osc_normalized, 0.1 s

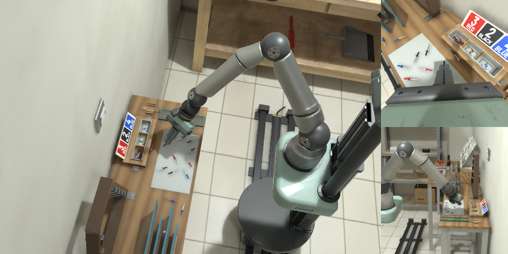R 589 55 57, 39 55 -74, 81 -58 0, 1. Camera 445 941 1659, 4 -52 -86, -98 -17 6

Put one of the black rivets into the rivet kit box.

[0.126, -0.007, 0.004, 0.019, -0.008, 0.176, 1.00]
